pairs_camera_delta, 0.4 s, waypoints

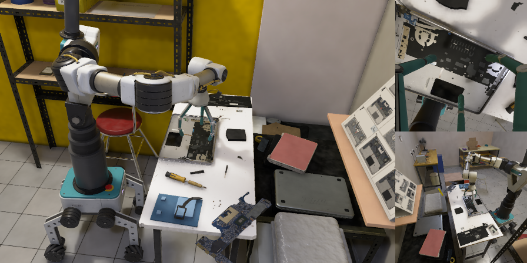R 1 0 1460, -3 80 60, -24 57 -78, 119, tips 0 -66 200, 57 33 199, -57 33 199. Camera 1668, 4 -81 -59

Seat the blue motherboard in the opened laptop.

position x=+30 y=+70 z=-93 rotation rx=-0.7 ry=-0.5 rz=-0.3 grip=+3 thumb thumb_x=+0 thumb_y=-1 thumb_z=+0 index index_x=+1 index_y=+0 index_z=+0 middle middle_x=-1 middle_y=+0 middle_z=+0
